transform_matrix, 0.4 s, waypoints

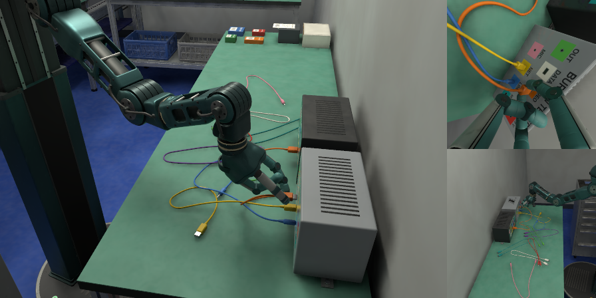R 709 -82 953, 65 22 -73, 69 23 69, 27, tips 0 29 106, 16 9 157, -15 9 156. Base. Camera 868 -692 1488, -36 75 -56, 91 42 -1
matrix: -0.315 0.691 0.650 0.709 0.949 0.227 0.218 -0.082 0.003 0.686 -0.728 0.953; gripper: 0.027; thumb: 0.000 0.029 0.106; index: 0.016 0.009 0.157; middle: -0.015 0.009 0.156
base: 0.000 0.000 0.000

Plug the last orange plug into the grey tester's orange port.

matrix: -0.316 0.693 0.647 0.717 0.949 0.230 0.217 -0.079 0.002 0.683 -0.730 0.953; gripper: 0.013; index: 0.003 0.002 0.151; middle: -0.001 0.000 0.150
